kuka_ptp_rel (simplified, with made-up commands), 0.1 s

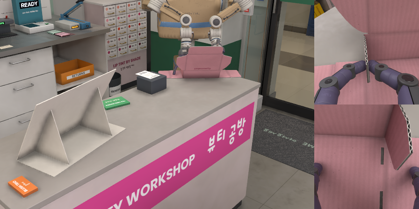R joints 103 -4 -121 79 -58 -8 -95, 508 -72 16, 43 -1 -90, -1 -100 0, 126, tips 0 -76 146, 0 74 147. L joints 105 5 -124 101 -57 -43 -87, 533 108 59, 76 -4 -64, -4 -100 1, 0, tips 0 8 145, 0 -6 146. Torso joints 484. Base. Camera 2619 -376 775, -91 6 -41, 6 100 0

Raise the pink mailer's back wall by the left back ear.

R: PTP_REL {A1 -0.02, A2 -0.01, A3 -0.01, A4 -0.08, A5 0.02, A6 0.04, A7 -0.05}
R: GRIP(118.2)
L: PTP_REL {A1 -0.58, A2 -0.23, A3 -0.33, A4 0.48, A5 -0.26, A6 -1.54, A7 0.95}
